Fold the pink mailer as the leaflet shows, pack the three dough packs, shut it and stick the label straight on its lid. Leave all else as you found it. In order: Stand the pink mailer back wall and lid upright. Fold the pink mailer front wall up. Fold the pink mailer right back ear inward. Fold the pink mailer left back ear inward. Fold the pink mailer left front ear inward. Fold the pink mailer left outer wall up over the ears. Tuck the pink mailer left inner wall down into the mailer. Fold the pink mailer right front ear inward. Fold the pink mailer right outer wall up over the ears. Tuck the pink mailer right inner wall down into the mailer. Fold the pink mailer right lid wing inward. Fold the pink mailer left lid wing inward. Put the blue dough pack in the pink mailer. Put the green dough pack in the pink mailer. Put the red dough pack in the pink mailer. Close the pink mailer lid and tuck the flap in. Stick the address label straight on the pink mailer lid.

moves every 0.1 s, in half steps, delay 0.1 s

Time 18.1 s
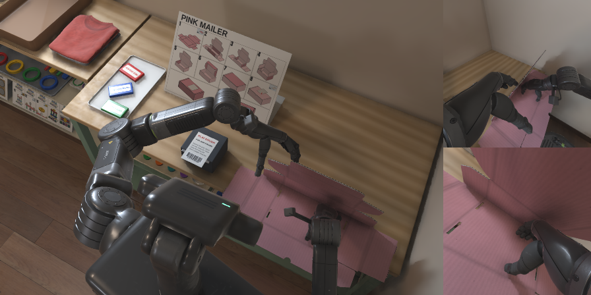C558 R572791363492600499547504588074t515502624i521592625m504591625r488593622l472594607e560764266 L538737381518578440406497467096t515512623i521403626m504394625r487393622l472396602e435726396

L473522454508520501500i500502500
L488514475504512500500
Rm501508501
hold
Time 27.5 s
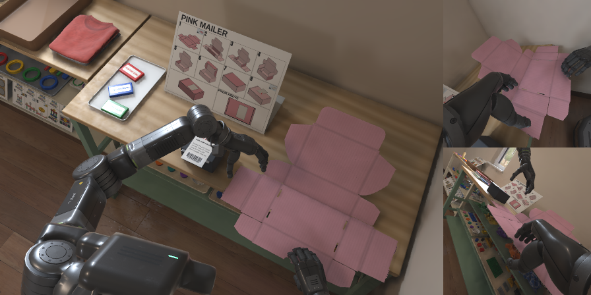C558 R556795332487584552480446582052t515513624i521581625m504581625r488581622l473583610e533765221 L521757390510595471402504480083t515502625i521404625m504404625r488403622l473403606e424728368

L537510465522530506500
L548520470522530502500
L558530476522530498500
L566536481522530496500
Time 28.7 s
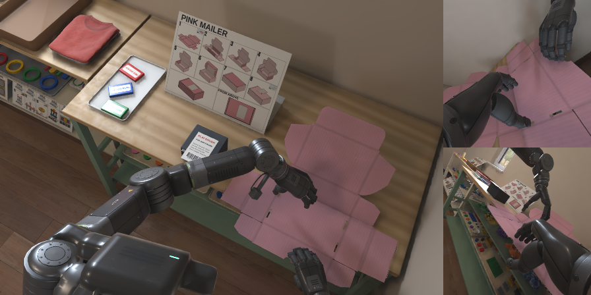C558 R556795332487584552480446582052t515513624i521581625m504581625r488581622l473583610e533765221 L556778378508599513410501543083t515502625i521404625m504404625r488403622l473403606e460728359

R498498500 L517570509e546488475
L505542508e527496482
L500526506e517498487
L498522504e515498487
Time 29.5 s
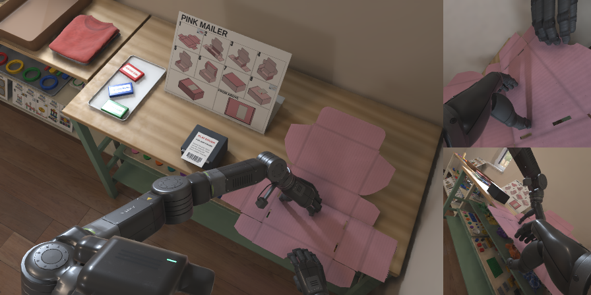C558 R555794332487584552480446582052t515513624i521581625m504581625r488581622l473583610e533765221 L562792379510598515411502546086t515505624i521405625m504404625r488403622l473403606e472724353

Lt499495501
hold
R502500504 Lt499494501
R502500506
R502500506 Lt499493501
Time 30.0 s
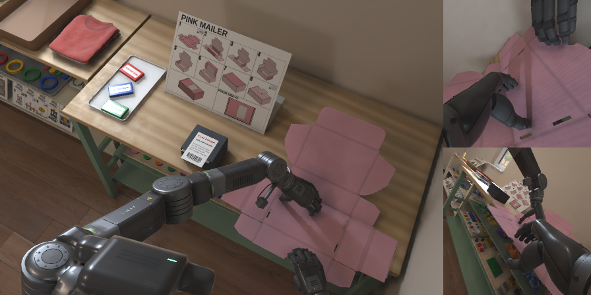C558 R556795332487584552480446582052t515513624i521581625m504581625r488581622l473583610e533765221 L562792380509598515411502546086t516505624i521405625m504404625r488403622l473403606e472724353

hold
Lt499492501i500499501
Lt498492501
L490522505
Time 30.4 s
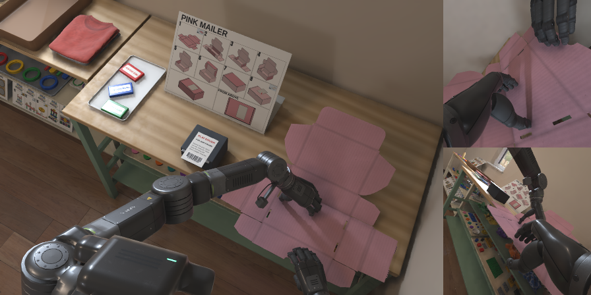C558 R556795332487584552480446582052t515513624i521581625m504581625r488581622l473583610e533765221 L562792380510598515411502546085t516504624i521404626m504404625r488403622l473403606e473724353

L483522509t498492501
L475522512500498500500
L465522517500498500500t498493501e460510523
L456522523t498496501i500502500e456508529
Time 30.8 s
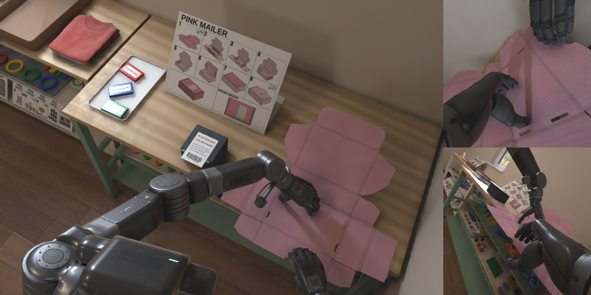C558 R556795332487584552480446582052t515513624i521581625m504581625r488581622l473583610e533765221 L561792380509598516411501545080t515498625i521402626m504404625r488403622l473403606e470725354

L454522525e456510525
L456524523496498498500t499509500
L460524521t501515499
L469522516t503519499
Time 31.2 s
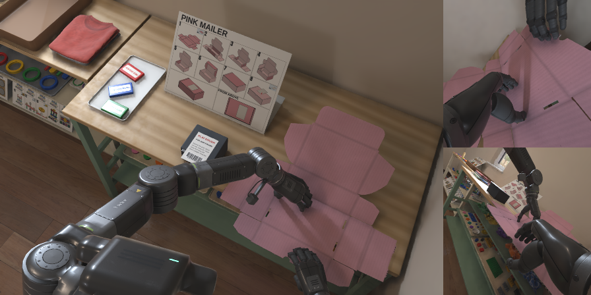C558 R556795332487584552480446582052t515513624i521581625m504581625r488581622l473583610e533765221 L554792383509598516410501544068t511487625i521404626m504404625r488403622l473403606e463724360

Lt505519498
Lt506518498
Lt507518497
Lt508519497i501500499
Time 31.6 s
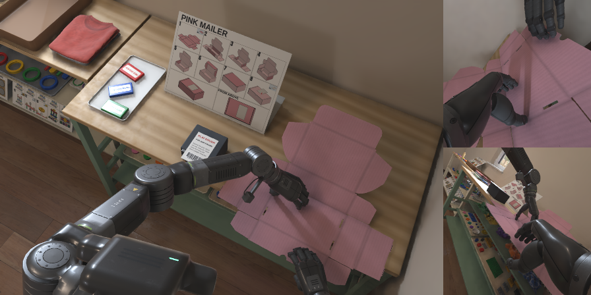C558 R556795332487584552480446582052t515513624i521581625m504581625r488581622l473583610e533765221 L553792384510598516410502544076t511495625i521404626m504404625r488403622l473403606e460725361

R510500501500502500500 L490520503t508515497
R530500496500506500500 L500518496
R542500505 L505518492t505502500i501504501
R538500529 L509518489t503497501i501504501
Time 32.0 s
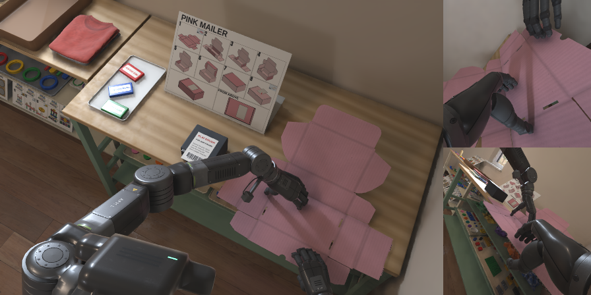C558 R560795332488584553482446582052t515513624i521581625m504581625r488581622l473583610e534765221 L553792385511598515410503544096t517514622i521403624m504404625r488403622l473403606e460725360

R525488540e519506540 L509518491t502494502
R514466529496502500500 Lt500492502
R507450515 Lt499491502i501496500
R509444517496500498500 Lt498489502i501495500
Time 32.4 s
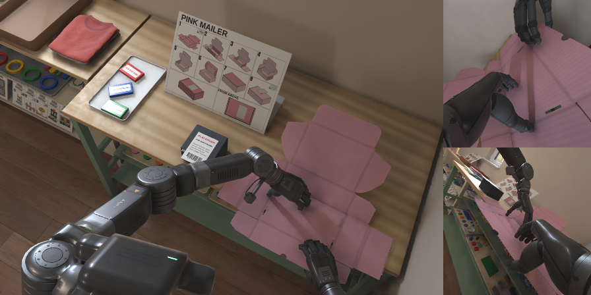C558 R564791338489585551483447583055t516511624i521581625m504581625r488581622l473583610e538766227 L555792384511598514410503544091t519512623i520409625m504404625r488403622l473403606e462725359

R512448525496500498500t499504500 Lt497488502
R518450533494500500500 Lt497487502i503496500
R519458540494500500500t499508500 L496520496500502502500t496487502
R523464546t499510500 Lt496486502i504497500
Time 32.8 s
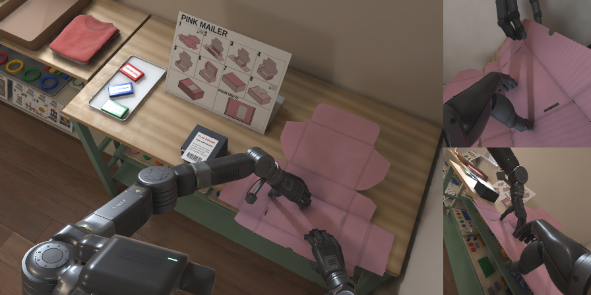C558 R567781342489587549482450585058t516507624i521581625m504581625r488581622l473583610e544765231 L555792384509598515410502543090t518509623i519404625m504404625r488403622l473403606e462725359

R524474552494500498500t499511500 Lt496485502i504498501
R528484554494500498500t499511500e530496560 Lt497485502i505499501
R528494554494500500500t499511500e525494562 L496518496t498485502
R526506554494498500500t499511500 Lt500490502i501503501m500501501
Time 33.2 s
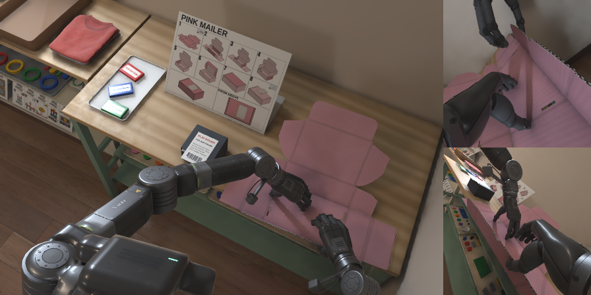C558 R572777351491589546482454587055t515510625i521581625m504581625r488581622l473583610e550765241 L555792384509598516410501543088t513505624i521399625m504404625r488403622l473403606e462725359

R524516552494498498500t499511500 Lt502489501i500507501m500503500
R523526548494500498500 Lt503486501i499509501m500504500
R515524537 Lt504483502i501511502m500504500
R506514523t498507499 Lt504485501i501510501m500502500
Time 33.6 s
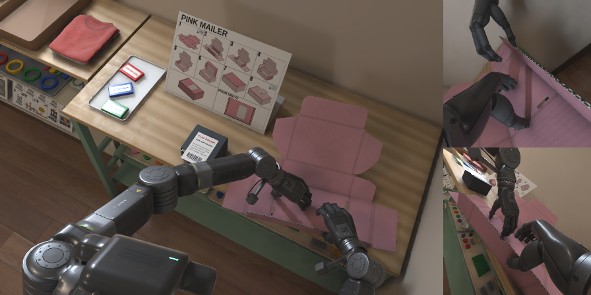C558 R577780360491591541481458589050t516515625i521581625m504581625r488581622l473583610e555763251 L555792384509598516410501544083t511502624i519402625m504407625r488403622l473403606e463725359

Lt504490501i502507501m500499500
Rt498506499 Lt504494501i502505501
Rt499506499 Lt504496501m500498500
Lt504498501i502502500m500498500
Rt499506499 Lt504499501
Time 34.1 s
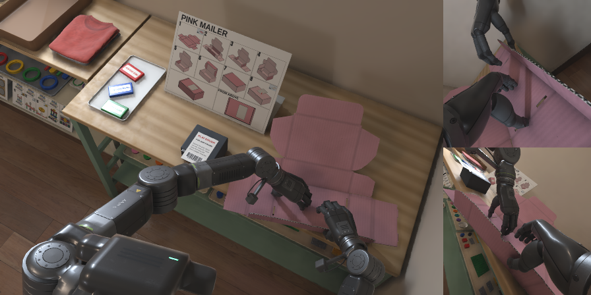C558 R578781361491591541481458589051t514515625i521581625m504581625r488581622l473583610e555762254 L555792384510598516410502544080t511500624i519405626m504407625r488403622l473403606e462725359

Rt499505499 L492520497i502501500
Lt504499500i502500500m500499500
hold
R491492489 Lt504500500
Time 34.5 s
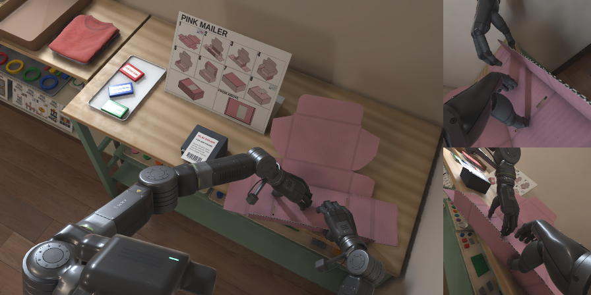C558 R578781361491591541481458589051t514514624i521581625m504581625r488581622l473583610e555762254 L556792383509598516410502544081t511501624i519405625m504405625r488403622l473403606e463725359

R478474466504500500500t500505500
R466470443508500501500
R457482431510498503500e461514425
R467480429508498503500
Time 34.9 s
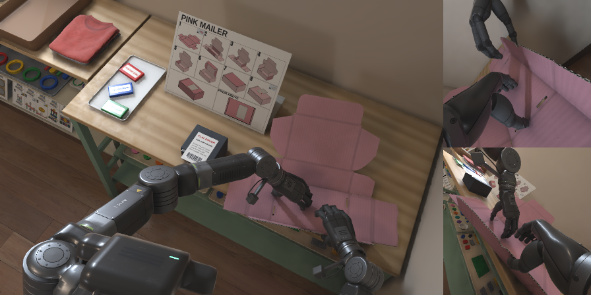C558 R574777355491589544482455588050t514516624i521581625m504581625r488581622l473583610e553764247 L556792384510598516410502544081t512502624i519405625m504405625r488403622l473403606e463725359

R488454441t500499500
R503446460502500500500t500496500
R505468482
Rt501497500
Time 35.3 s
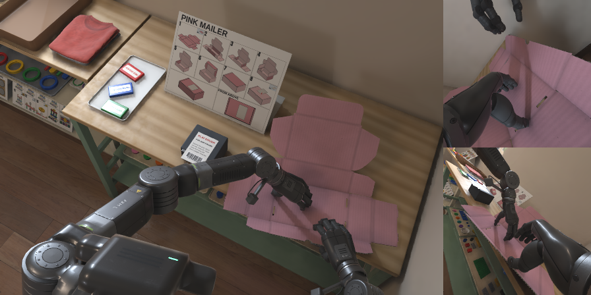C558 R571770343491587548482451585049t514517624i521581625m504581625r488581622l473583610e551764235 L555792383510598516410502544081t511501624i519405625m504405625r488403622l473403606e463725359

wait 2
Rt500499500
hold
R498500500
hold
R498498502
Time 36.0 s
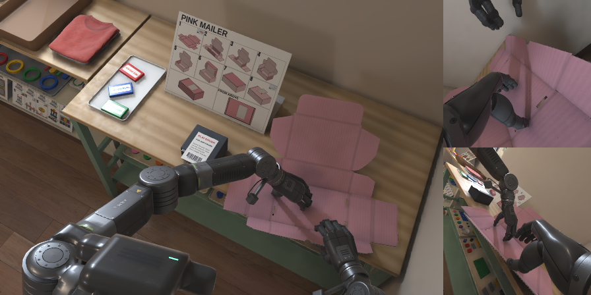C558 R571769342490587548482451585052t515513624i521581625m504581625r488581622l473583610e551764235 L556792383510598516410502544081t511501624i519405625m504405625r488403622l473403606e463725359

R498498502
hold
R502502500502502500500t500503500i500497500m500497500r500497500l500499500
R522514496508512501500t500505500i500495500m500495500r500495500l500497500
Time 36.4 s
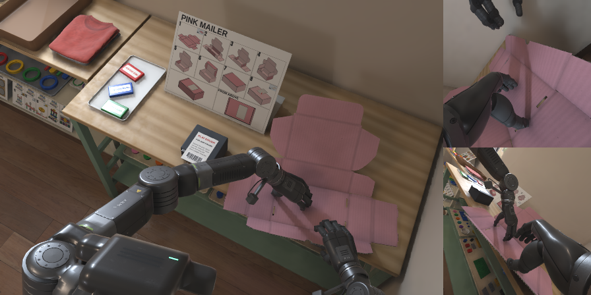C558 R571769342490587548482451585052t515513624i521581625m504581625r488581622l473583610e551764234 L556792383510598516410502544081t511501624i519405625m504405625r488403622l473403606e463725359

R543530489516522503500i500495500m500495500r500495500l500497500
R555538486520528503500t500508499i500496499m500498499l500496500
R553540488520528501500t500501500i500499500m500499500l500500499
R534542505514518499500t500505500i500496500m500498500l500498500e465512507
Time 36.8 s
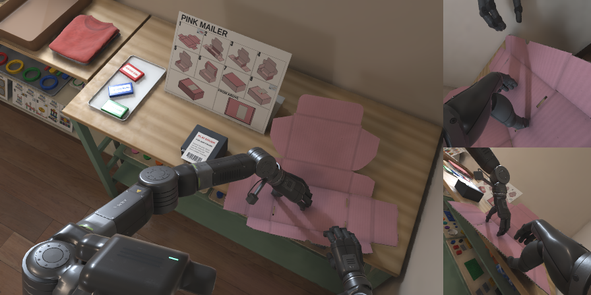C558 R579773341495582557493443582041t515519624i521575625m504575625r488576622l473580610e545765231 L555792383510598516410502544081t511501624i519405625m504405625r488403622l473403606e463725359

R512546523t500498501i500501501m500500501l500499500
R501544536500502500500i500501500
R499542534m500501500
R498526522
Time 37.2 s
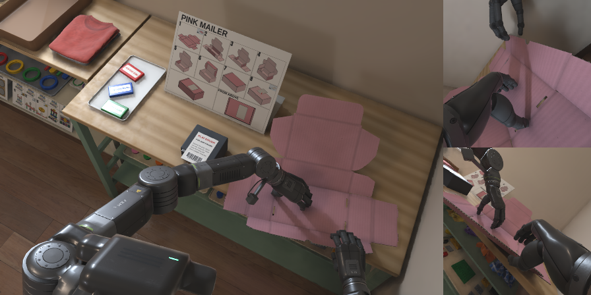C558 R583783344500579562500438579040t515520624i521575626m504575626r488576622l473578609e541767234 L555792383510598516410502544081t511501624i519405625m504405625r488403622l473403606e463725359

hold
hold
hold
Rt500506500i500495500m500495500r500495500l500496500 L490514497
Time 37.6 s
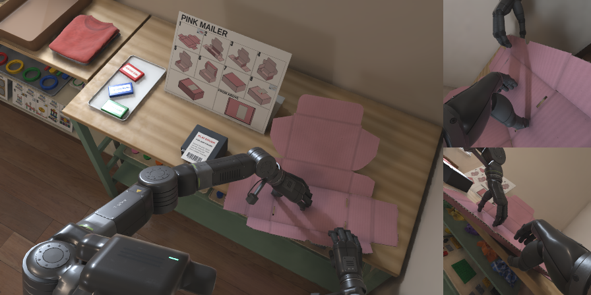C558 R583786346500579562500438579041t515519625i521575625m504575625r488576622l473578609e540767236 L555792383510598516410502544081t511502624i519405625m504405625r488403622l473403606e463725359

L490508497
Ri500495500m500495500r500495500l500496500
Rt500505500i500495500m500495500r500495500l500496500
Rt500504500i500495500m500495500r500495500l500495500 Li502500500
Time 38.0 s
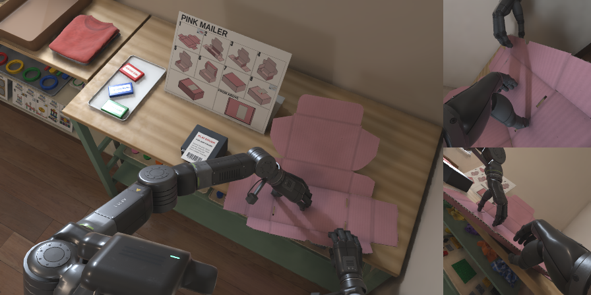C558 R583786347500579562500438579030t515525625i521570625m504570625r488570622l472574609e540767236 L555792383509598516410501544081t511501624i520404625m504405625r488403622l473403606e462725360

Rt500505500i500495500m500495500r500495500l500495500
Rt500505500i500495500m500495500r500495500l500495500
Rt500505500i500495500m500495500r500495500l500495500
Rt500505500i500495500m500495500r500495500l500495500
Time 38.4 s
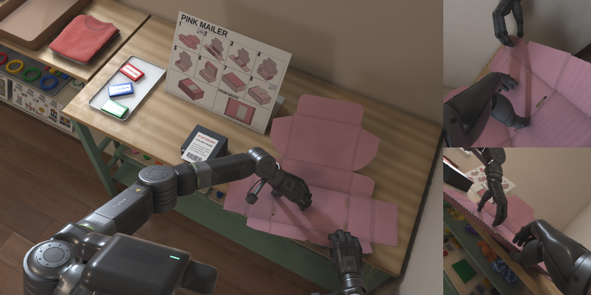C558 R583786347500579562500438579017t515531625i521563625m504563625r488564622l472567609e540767236 L555792383509598516410501544081t511501624i520404625m504405625r488403622l473403606e462725360

Rt499505500i500495500m500495500r500495500l500494500
Rt499505500i500495500m500495500r500495500l500494500
Rt500505500i500495500m500495500r500495500l500494500
Ri500495500m500495500r500494500l500494500
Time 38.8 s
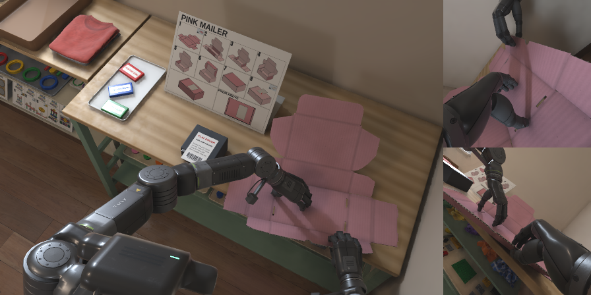C558 R583786347500579562500438579006t515536625i521557626m504557626r488558622l472560609e540767236 L555792383509598516410501544081t511501624i520404625m504405625r488403622l473403606e462725360

R498496500t500500499i500494500m500495500r500494500l500494500
Rt500506498i500497499m500499499r500494500l500494500
Rt501516495i500494497m500498498
Rt503524491i499491495m500497497
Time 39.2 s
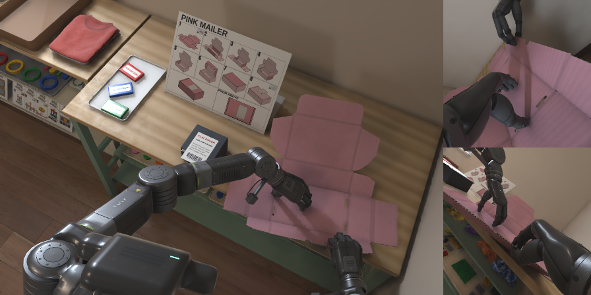C558 R583786346500579562500438579001t515537625i521554626m504553625r488550622l472552610e540767236 L555792383509598516410501544081t511501624i520404625m504405625r488403622l473403606e462725360

Rt503523491i499488495m500496498
R496498500t502522491i499486494m500495498r501495498
R490498497500502500500t502521491 L488506497498502500500
R481498493500506500500e489500481 L484506497498506500500
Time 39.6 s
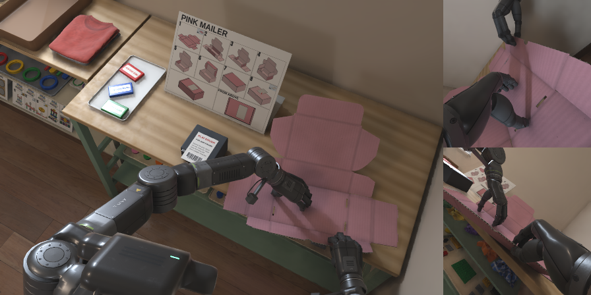C558 R583786346500579562500438579000t515541624i522555626m504553624r488550622l472551609e540767236 L555792383509598516410502544081t511501624i521404625m504405625r488403622l473403606e462725360

R471498490500510500500r500497498e486498469 L480506497500508502500
R465498485500512500500e474500468 L476506496500510502500
R457500485500514500500e460500469 L474506496498514500500
R451500484500516500500e450500468 L472506496498516500500
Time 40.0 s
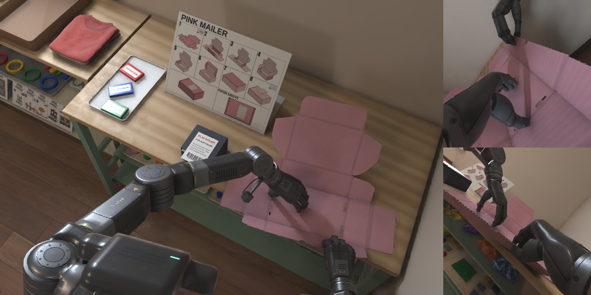C558 R578786344504579562506438578000t516540624i522554625m504552624r487549622l472551609e537767231 L552792383510598515414501550082t513501624i521403625m504405625r488403622l473403606e460725361

R449498482500516500500e444500472 L470506496498516500500
R449498484500516500500e438500477 L470506494498516500500
R455498487500516500500e441498484 L472506494498516502500
R461498489498512500500e447496486 L476506496498514502500
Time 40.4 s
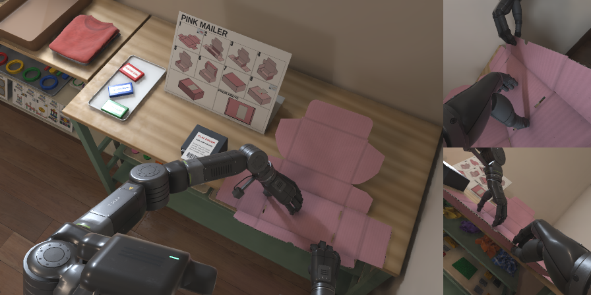C558 R568786340512579561515438577000t516540624i522554625m504552624r487549621l472551609e525767225 L548792382512598514420502560082t512502624i521404625m504405625r488403622l473403606e457726362

R471498490498510500500e459496491 L480506497498510500500
R477498492500508500500 L484506497500508500500
R486500497
hold
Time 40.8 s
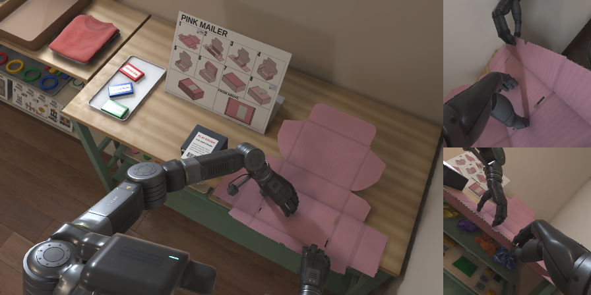C558 R563786338516579560521438576000t516540624i522554625m504552624r487549621l472551609e516766223 L545792381513598513425501566082t513502624i521403625m504405625r488403622l473403606e455726363

hold
R500498502
R502498504e512500497
R502498506t500521491e518500497
R502500506e516500497 L494504500
